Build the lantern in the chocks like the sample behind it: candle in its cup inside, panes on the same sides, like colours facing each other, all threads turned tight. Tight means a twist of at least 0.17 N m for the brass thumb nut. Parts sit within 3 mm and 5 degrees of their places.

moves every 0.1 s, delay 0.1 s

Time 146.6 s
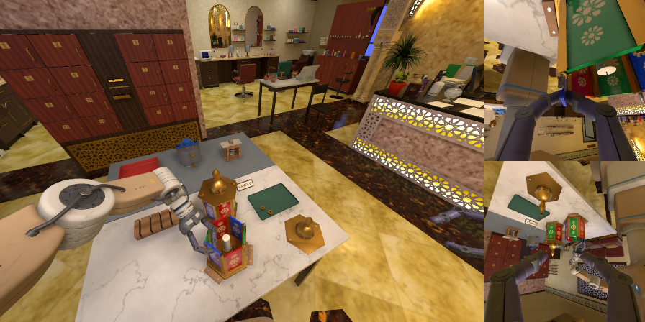C539 R624600302422557526468500405050t500466646i500533646e637523243 L473648312557569456559503581000t500507645i500492646e427565290

L499508498
L499504498
hold
hold
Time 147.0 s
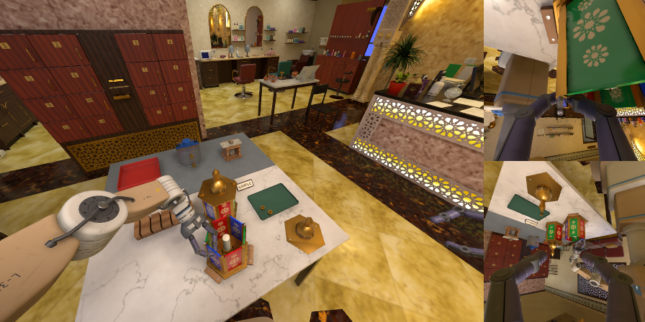C539 R624600302422557526468500405050t500466646i500533646e637523243 L473653312557569456559503581000t500507645i500492646e430570288

R494505503500501500500i500499500 L499498498500500500500t500483491i500527484
R489513508500503500500t500504500i500494499 L499497498t500494498i500510496
R483522514500504500500t500500501i500499500 L500494498t500501500i500499500
R477531519500506500500 L499489498t500503500i500497500
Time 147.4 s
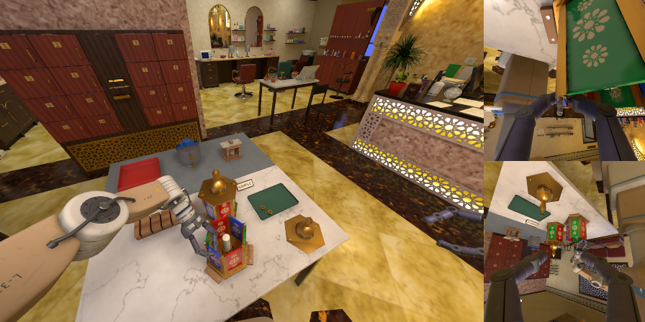C539 R622603304423557528466500406048t500467646i500532646e638525244 L473653312557570456559503581000t500507645i500492646e430570288

R471538524500508499500t500499500i500503501 L498483498t500505499i500496499
R468542527501508499500 L495477497499498499500t500518500i500483500
R467544528500509499500 L484471492499494498500t500523500i500477500
R466546529500509499500 L471466487499490498500t500518501i500482501
